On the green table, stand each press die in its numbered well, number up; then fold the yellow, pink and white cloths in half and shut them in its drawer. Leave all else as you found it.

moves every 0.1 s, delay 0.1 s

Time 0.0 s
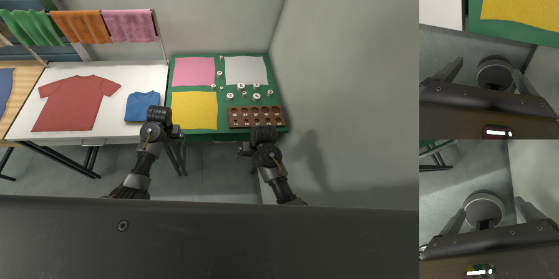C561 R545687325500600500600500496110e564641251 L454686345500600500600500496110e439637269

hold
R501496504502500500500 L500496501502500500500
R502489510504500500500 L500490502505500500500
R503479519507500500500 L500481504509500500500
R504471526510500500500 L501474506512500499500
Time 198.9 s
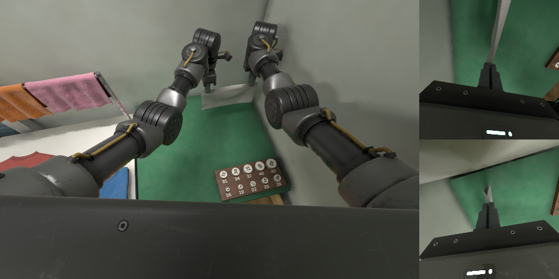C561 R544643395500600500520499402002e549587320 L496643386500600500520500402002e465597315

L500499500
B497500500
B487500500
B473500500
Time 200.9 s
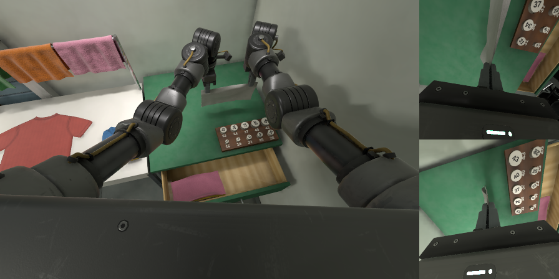C562 R544643395500600500520500402002e549588319 L496643385500600500520500402002e465596314

hold
hold
hold
hold
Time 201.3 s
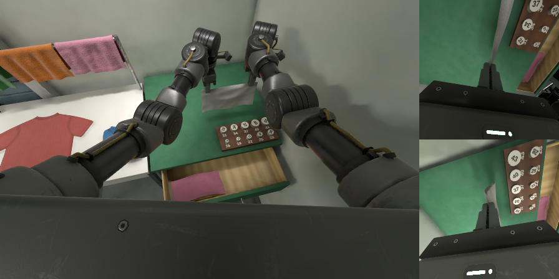C561 R544643395500600500520500402002e549588320 L496643386500600500520500402002e465597315

hold
hold
hold
hold
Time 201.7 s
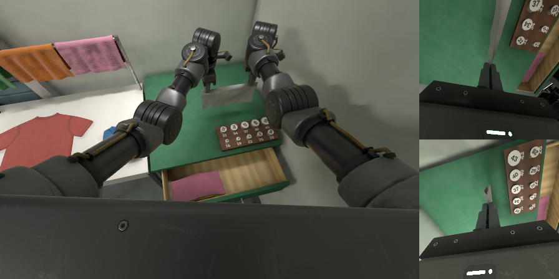C561 R544643395500600500520500402002e549588320 L496643386500600500520500402002e465597315

hold
hold
hold
hold
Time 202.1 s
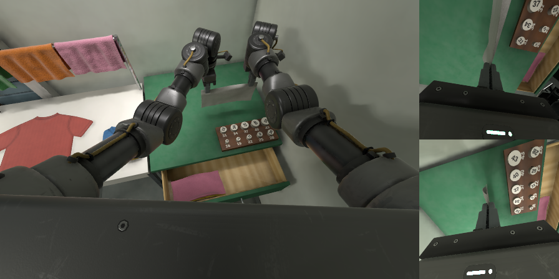C561 R544643395500600500520500402002e549588320 L496643386500600500520500402002e465597315

hold
hold
hold
hold
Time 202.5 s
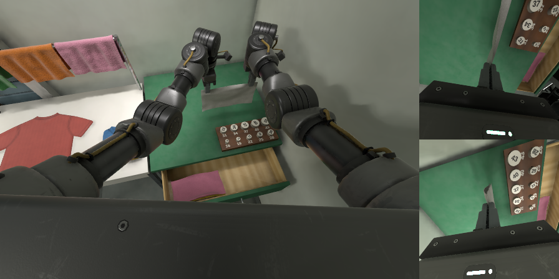C561 R544643395500600500520500402002e549588320 L496643386500600500520500402002e465597315

hold
hold
hold
hold
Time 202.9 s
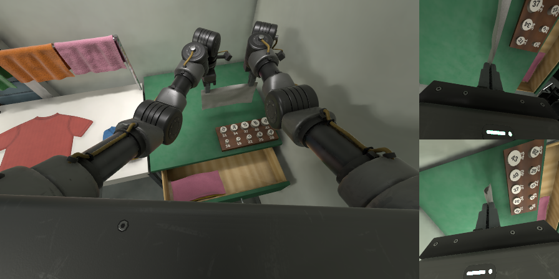C561 R544643395500600500520500402002e549588320 L496643386500600500520500402002e465597315

hold
hold
hold
hold
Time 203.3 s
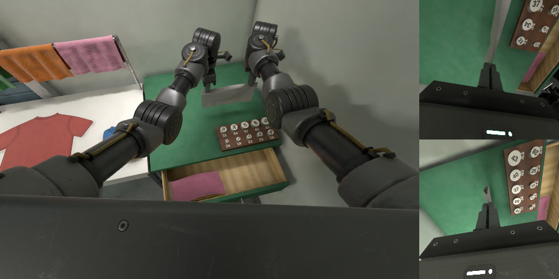C561 R544643395500600500520500402002e549588320 L496643386500600500520500402002e465597315

hold
hold
hold
hold
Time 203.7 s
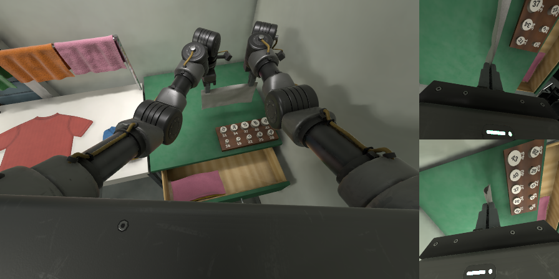C561 R544643395500600500520500402002e549588320 L496643386500600500520500402002e465597315

hold
hold
hold
hold
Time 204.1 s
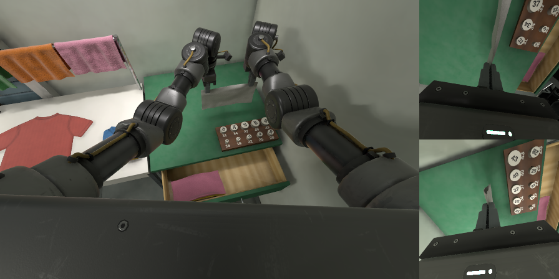C561 R544643395500600500520500402002e549588320 L496643386500600500520500402002e465597315

hold
hold
hold
R493501496501500500500 L494501496501500500500
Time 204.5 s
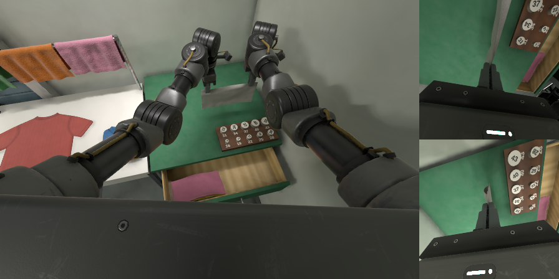C561 R544643395500600500520500402002e549588320 L496643386500600500520500402002e465597315

R486502493502500500500 L486502492502500500500
R477503488503499501500 L477503487503500501500
R471503485504499501500 L471503484503500501500
R468504483504499501500 L468504482504499501500
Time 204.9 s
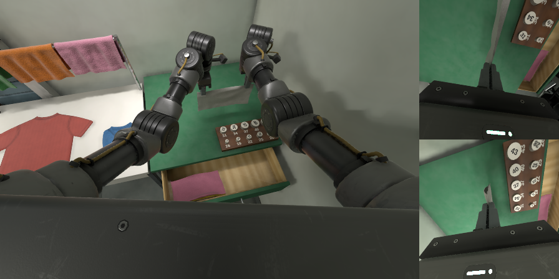C561 R538643392500600503521503402002e547592317 L490643383499600503520503402002e462603311

R468504483504500501500 L469505482504499501500
R468504483504500501500 L469505483504499501500
R468505483504500501500 L469505483504500501500
R468505483504500501500 L468504483504500501500
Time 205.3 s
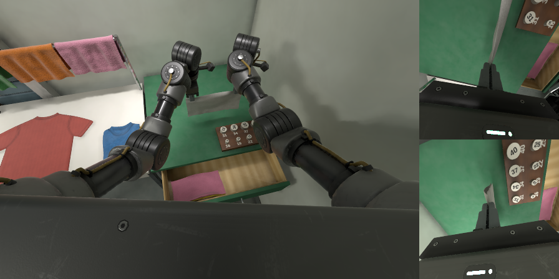C561 R526645386499600509521509403002e543601311 L478645376498600509521509403002e455615304

R468504483504499501500 L468504482504500501500
R469504482504499501500 L469504482503499501500
R471504482504500501500 L471505481503499501500
R476505478504500502500 L476505478504500501500
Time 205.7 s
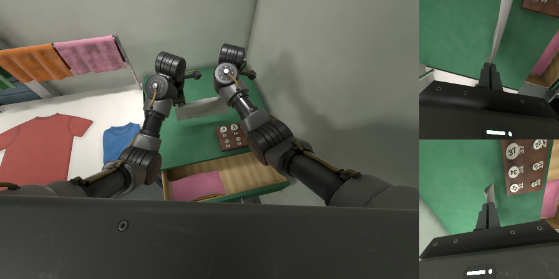C561 R514647379497599514521514403002e540607305 L467647369497599514521514403002e448623295

R480505475505500502500 L480505474506500502500
R486506470506500502500 L485505470506500502500
R488505468507500501500 L488505468507500502500
R489506466506500501500 L489506467506500501500
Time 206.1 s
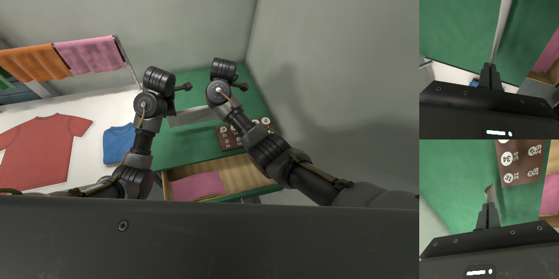C561 R506649370495598521521522405002e541614298 L459649359495598521521522405002e442631284

R489506467506500502500 L489506467506500502500
R489507467506500502500 L489506467506500502500
R489506468506500502500 L489506467507500502500
R490506467506500501500 L489506467507500501500
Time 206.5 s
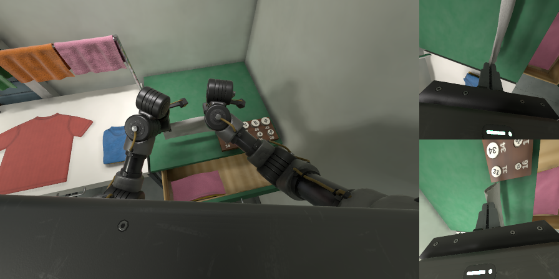C561 R502651357493595530520530407002e549622292 L455651347493595530520530407002e434637270

R490506467506500501500 L490506467506500501500
R494509468505499501500 L493509469504500501500
R497512470 L497513469
R502517471499500500500 L502517471500500500500
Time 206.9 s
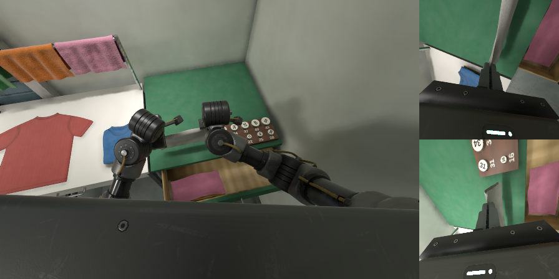C561 R499654345492593537520538410002e557626288 L451654335492593537520538410002e425640256

R505520471 L506520471498500499500
R508522471497500500500 L507522472497500499500
R509522472497500500500 L508523471497500499500
R508522473496500499500 L508523472497500500500
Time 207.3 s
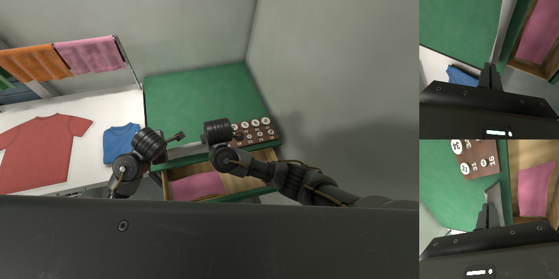C561 R500662333492593535520536409002e564629283 L453662323492594535520535409002e419641246

R507523474496500499500 L507523474496500499500
R506527479494500499500 L506527479494500499500
R504530485492500498500 L505530485492500498500
R502533492490500498500 L503534491490500498500
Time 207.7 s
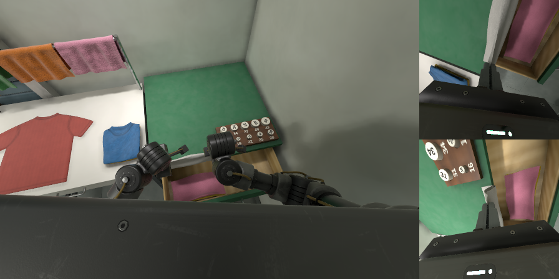C561 R503671325493596529520530407002e567633276 L456671314493595529521530407002e415640239

R501534496490500497500 L501534495489500497500
R501530497491500498500 L500529497491500498500
R501523498494500498500 L500522498494500498500
R501518497496500499500 L500518498496500499500
